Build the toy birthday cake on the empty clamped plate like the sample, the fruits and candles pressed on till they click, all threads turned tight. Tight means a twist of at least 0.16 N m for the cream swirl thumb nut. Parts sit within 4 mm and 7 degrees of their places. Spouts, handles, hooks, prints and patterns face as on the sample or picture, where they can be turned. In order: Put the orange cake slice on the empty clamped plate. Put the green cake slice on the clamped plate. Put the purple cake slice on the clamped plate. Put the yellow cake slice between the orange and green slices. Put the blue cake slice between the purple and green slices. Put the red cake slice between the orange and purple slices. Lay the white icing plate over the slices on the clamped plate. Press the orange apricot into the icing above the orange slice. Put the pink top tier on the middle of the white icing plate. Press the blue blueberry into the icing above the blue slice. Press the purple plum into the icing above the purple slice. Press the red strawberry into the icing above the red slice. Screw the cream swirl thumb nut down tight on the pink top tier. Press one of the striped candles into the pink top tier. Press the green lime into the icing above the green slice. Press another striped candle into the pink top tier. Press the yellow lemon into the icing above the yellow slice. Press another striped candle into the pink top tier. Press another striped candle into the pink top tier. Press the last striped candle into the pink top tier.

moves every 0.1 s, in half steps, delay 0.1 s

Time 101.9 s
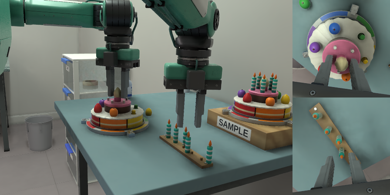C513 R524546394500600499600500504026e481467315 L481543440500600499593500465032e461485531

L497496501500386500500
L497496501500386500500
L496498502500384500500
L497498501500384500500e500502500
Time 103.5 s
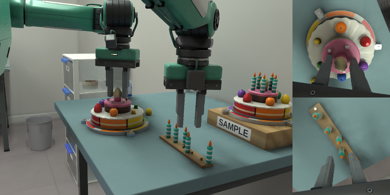C513 R525546394500600499600500504026e481467315 L481543440500600499402500518028e461488531

hold
hold
hold
hold
L497498501500546500500
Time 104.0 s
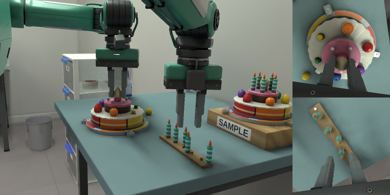C513 R525546394500600499600500504026e481467315 L482543440500600499400500504022e461488531

L497498501500592500500
L497498501500614500500e501492498
L497498501500614500500
L497498501500616500500
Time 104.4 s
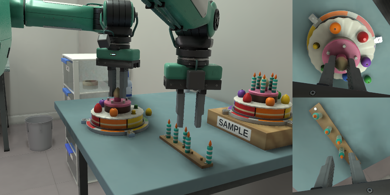C513 R525546394500600499600500504026e481467315 L482543440500600500416500554022e461487531

L497498501500616500500
L496498502500616500500e500496500
L496498502500614500500
L496498502500616500500
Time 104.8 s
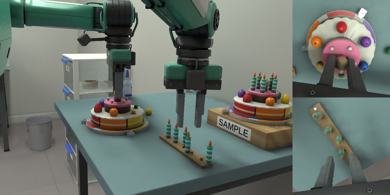C513 R525546394500600499600500504026e481467315 L482543440500600500484500599022e461486531

L496498502500616500500e500496500
L496498502500616500500
L496498502500614500500
L496498502500614500500e501494498
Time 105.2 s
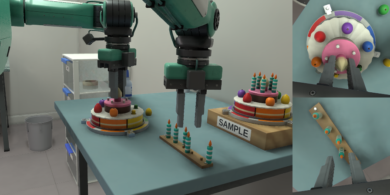C513 R525546394500600499600500504026e481466315 L482543440500600500562500578022e461485531

L496498502500616500500
L496498502500616500500
L496498502500616500500
L496498502500614500500e500498500
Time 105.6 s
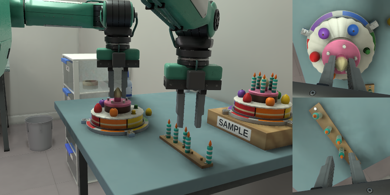C513 R525546394500600499600500504026e480467315 L482543440500600500600500506022e461485531

L496498502500616500500
L496498502500616500500
L496498502500616500500e501492498
L498498503500616500500
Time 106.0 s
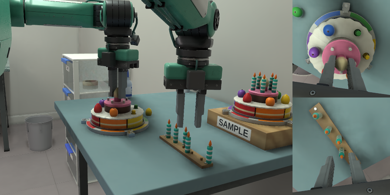C513 R525546394500600499600500504026e481467315 L482543440500600499572500430022e461484531

L498498503500616500500
L499498502500618500500
L497498501500468500500e501498498
hold
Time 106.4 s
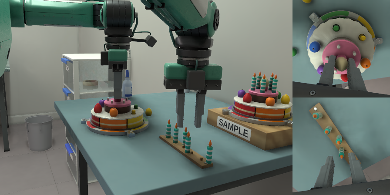C513 R525546394500600499600500504026e480467315 L482543440500600499499499400023e461484531

hold
hold
hold
L499498502500500500500
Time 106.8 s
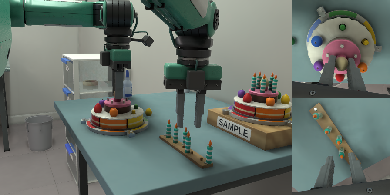C513 R524546394500600499600500504026e480468315 L481543440500600499531499405022e461483531

L499498502500506500500
hold
hold
hold
L499498502500504500500
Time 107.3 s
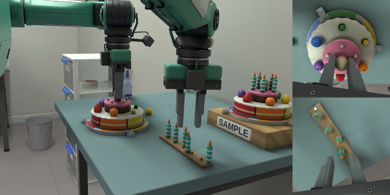C513 R524546394500600499600500504026e480468315 L481543440499600499529499404022e461483531

L499498502500506500500
hold
hold
R497510501
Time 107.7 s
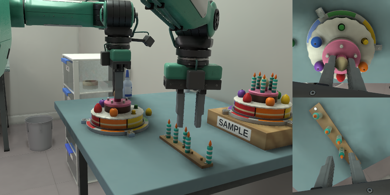C513 R524546394500600499600500504026e480468315 L481543440499600499528500404021e461483531

R497524501
R497534501
R499536502
R499534502
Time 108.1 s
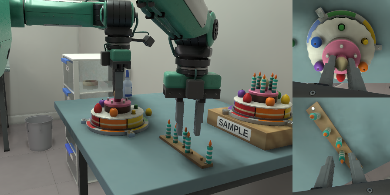C513 R524552394500600499600500504026e481469316 L481543440499600499527500404021e461483531

R497528501
R497518501
R497508501500500500473 L497498501501502498511
hold
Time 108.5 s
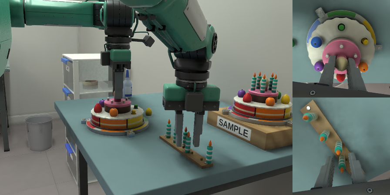C513 R524557394500600499600500504026e482471316 L481543440499600499527500404022e461483531

hold
hold
R499496502 L497496501
R499484502 L499482502
R495466504 L498466503
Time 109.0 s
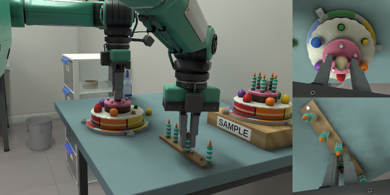C513 R524557394500600499600500504009e483471317 L481543440500600500527500404032e461483531

R485438517e497476501 L494452510
R471420531500502500500e500466507 L486446522
R453420556 L473460551
R439434575500504500500 L457482584
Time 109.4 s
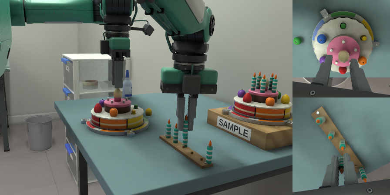C513 R522546397500600500600500503009e482467316 L481534442500600500527500404032e460478533

R428448589500504500500 L448502606
R424460592500506500500e535464562 L444512613500500500505
R424466592e537460573 L441520614
R424468592500504500500e537462580 L442522612
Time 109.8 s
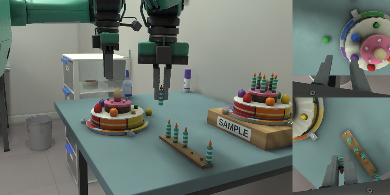C513 R508535414501600499600499500009e487460326 L471533462500600499527499404036e450479553

R423470593500504500500e537464589 L444524613
R423476593500506500500e534466597 L447522608
R424486592e532472600 L453518591
R428500585502504501500e528482602 L462514568
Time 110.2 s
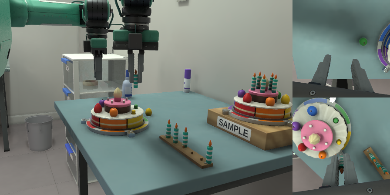C513 R493529434501600499600499496009e494452344 L460538485500600499526499404037e432482574

R447518562 L477508545
R468532536502502501500 L487504525
R486532515
R495522504
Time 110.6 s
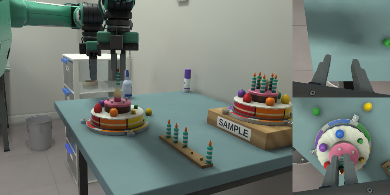C513 R482532448501600499600499494009e499450361 L454540496500600499526499404037e421484583

R498510499500500500500 L498498499
hold
hold
hold
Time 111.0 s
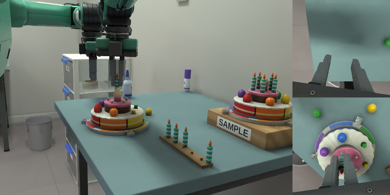C513 R481536448501600499600499494009e500452362 L454541496500600500526500404037e421484583

hold
hold
R499498497 L499498497
R500500496 L500498496
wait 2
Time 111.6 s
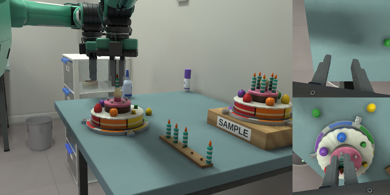C513 R482536448501600499600499494009e500452362 L454540496500600500526500404037e421484583

hold
R497506501
R497514501
R497518501
R498516499
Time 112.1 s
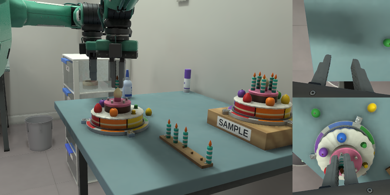C513 R482537448501600499600499494009e501453362 L455540496500600500526500404037e421484583

R498512499500504500500
R500508500500508500500
R497506501500514500500
R496504500500518500500
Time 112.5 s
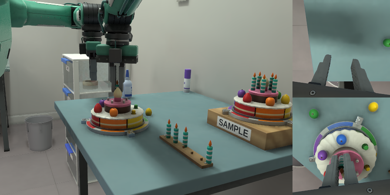C513 R482540448501600499600499491009e501454363 L455540496500600500526500404037e421484583

R497506498500518500500
R499510494502518501500
R499516497502516501500e502504501
R498516499500512500500
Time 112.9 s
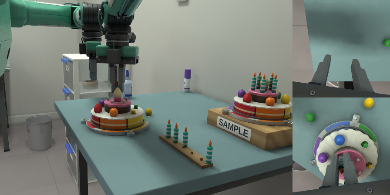C513 R482541448501600499598499479009e501454363 L454541496500600500526500404037e421484583

hold
R498510499
hold
hold
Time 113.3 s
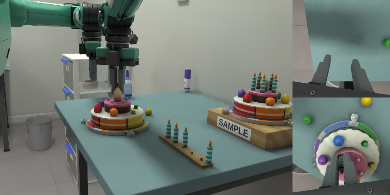C513 R482542448501600499597499474009e501454364 L454541496500600500526500404037e421483583

R498506499
R498500499500500500511
hold
hold
R496496500
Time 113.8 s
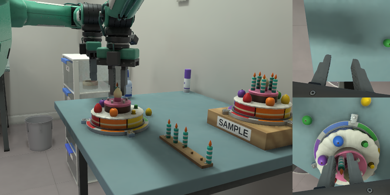C513 R482542448501600499597499474020e501454364 L455541496500600500526500404037e421484583

R496494500
R498478499
R501462498 L499500497
R506446490 L506504487500498500500
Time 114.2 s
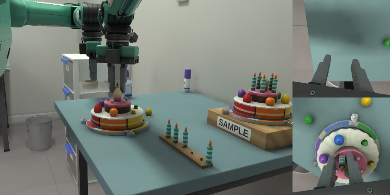C513 R482539448501600499597499474020e501453364 L455540496500600500526500404037e421483583

R518442476500496500500 L512510472
R544456448500490500500 L528520447500496500500e555508461
R569482420500486500500e473514403 L542530425500492500500
R586502400500484500500e470526394 L551536411501490498500
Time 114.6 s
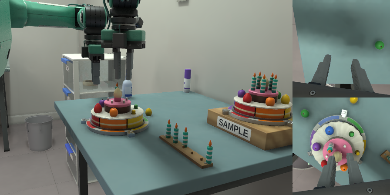C513 R488530441501600499598499478020e498450354 L459544489500600499529499404037e428485578

R588512397500484500507e468534400 L551536411501492498500
R588520397500484500500e464538407 L540538428498494499500
R586522400500482500500 L527534449498494499500
R585526402498482499500 L514526473
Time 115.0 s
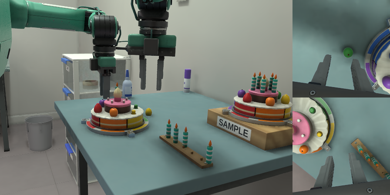C513 R507533419500600500600500490027e490456332 L469552472500600500534500406037e443489563

R582534407498484499500 L504518490
R564542427498486499500
R545548450498490499500e493522484 L496502502
R522540476e501510498
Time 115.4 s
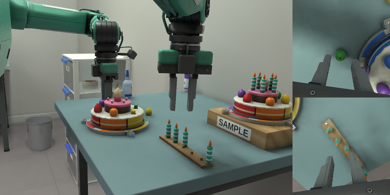C513 R522541401500600500600500501027e484465319 L470555469500600500535499406037e446492559

R507526493
R499510502
hold
hold
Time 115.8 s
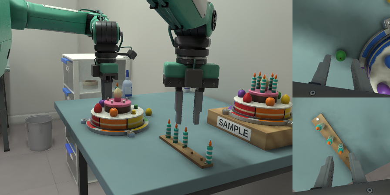C513 R524546399500600499600500502027e484467319 L470555469500600499535499406037e446492559

R497498501
hold
R496498502 L498500503
hold
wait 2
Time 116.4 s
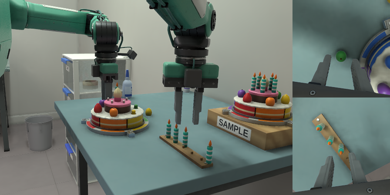C513 R524546399500600499600500502027e484467319 L470555470500600499535499406037e445492559

L497510501
L497522501
L497528501
L499526502
L499520502
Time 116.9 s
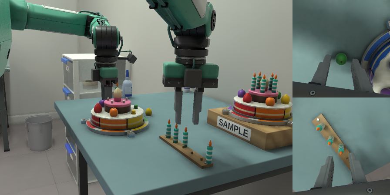C513 R524546399500600499600500502027e484467319 L470559470500600500535500406037e445494559

L497512501500500500463
hold
hold
hold
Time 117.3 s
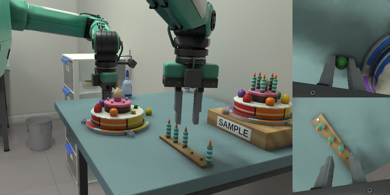C513 R524546399500600499600500502027e484467319 L470562470500600500535500406020e445496559

L499496502
L499482502
L504462500
L525436494
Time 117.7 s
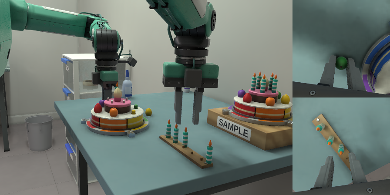C513 R524546399500600499600500502027e484467319 L470560470500600500535500406020e445495559

L550418489
L574422473
L589438456
L578458431
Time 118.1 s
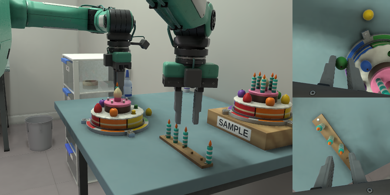C513 R524546399500600499600500502027e484467319 L482545466500600500535500406020e449487555

L558472414
R496496502 L533496417e538494420
R496496502 L518514433
L506522464
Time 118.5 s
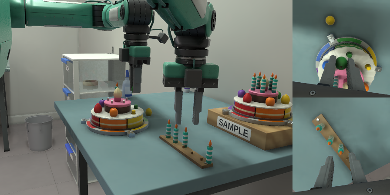C513 R524546399500600499600500502027e484467319 L494542449500600500535500406020e458484537

L500518488
L497510501
hold
L497500501500498500500
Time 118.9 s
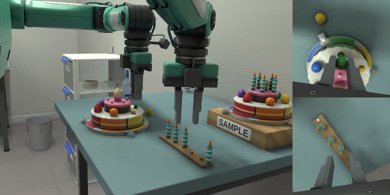C513 R524546399500600499600500502027e484467319 L494545446500600500535500406020e460486533

hold
hold
R497510501e507498507 L496506502
R497524501e509500508 L494514501
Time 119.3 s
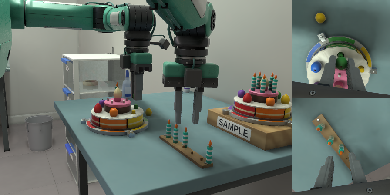C513 R524546399500600499600500502027e484467319 L494545446500600500536500407020e460486533

R499534502 L496520502
R499538502 L497522501
R499532502 L499516502
R497528501 L497514501
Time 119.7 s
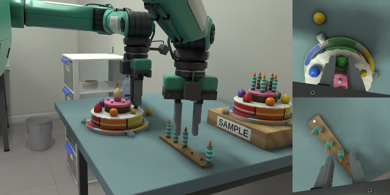C513 R524554399500600499600500502027e485468320 L494550446500600500536500407020e460488533

R497516501 L497510501
R496508502 L497510501
R497502501 L497510501
L497514501
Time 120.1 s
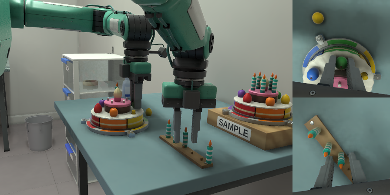C513 R524557399500600499600500502027e486470321 L494552446500600500536500407020e460489533

hold
hold
L497506501
R499498502500500500473 L496500502500500500510
hold
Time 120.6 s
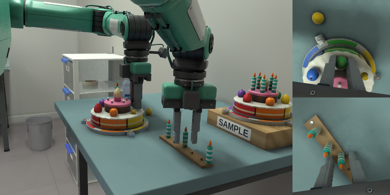C513 R524558399500600499600500502027e486470321 L494552446500600500536500407020e460489533

L497498501
L497496501
R497494501 L497494501
R497482501 L499480502
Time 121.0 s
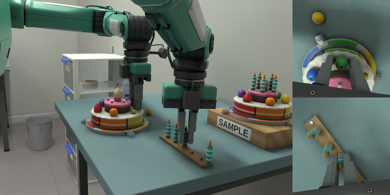C513 R524557399500600499600500502009e486470321 L494552446500600500536500407030e460489533

R496464502 L499464506
R486436510500508500500 L500460526
R473414521500518500500e492466497 L503464556
R452412539500536500500e497458508 L507472591
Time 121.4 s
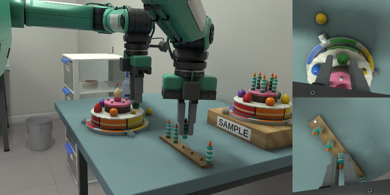C513 R523551400500600499600500500009e485468320 L494546448500600500536500407030e459487535

R435424556498552499500 L509480618500500500507
R421444566498564499500 L512488632e449488593
R413460571500568500500 L512490628
R411470572502572501500e525464554 L510492608
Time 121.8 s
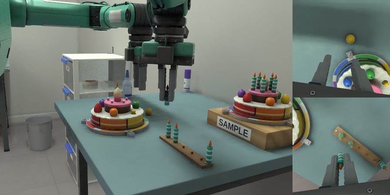C513 R511535410501600499594498466009e485460323 L497542471500600500536500407037e451484552

R410472573502572501500e528458565 L506492584
R410476573500574500500e529456575 L503496556
R410482573500572500500e528458583 L500498533
R412490573502572501500e526462594
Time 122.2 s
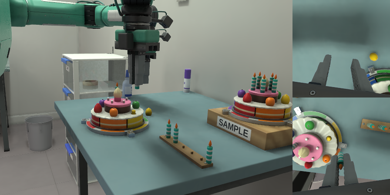C513 R493529426501600499565498424009e491451336 L499541489500600500536500407037e443483563

R418504567502566501500e524468593 L498498503
R436524550502552501500
R458536533502534501500
R479534515 L498498499
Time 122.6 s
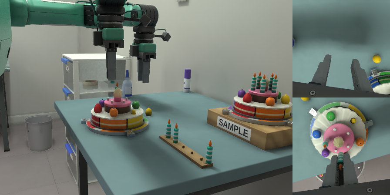C513 R477530439502600499525498403009e496444354 L499541491500600500536500407037e442482564

R493522503500506500500
R498510499
hold
hold
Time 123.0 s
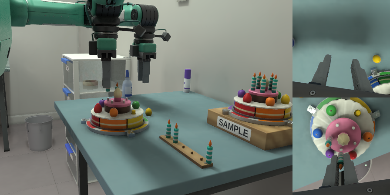C513 R475536441501600499517499402009e498446359 L499541491500600500536500407037e442482564

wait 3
R498498499
hold
hold
R500508500
R501516498
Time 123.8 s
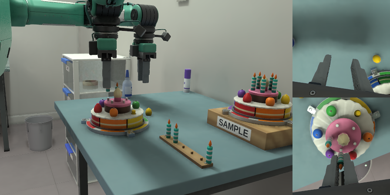C513 R475536441501600499518499402009e498446359 L499541491500600500536500407037e442482564

R499518497
R498516499
R499514502500504500500
R499510502500508500500
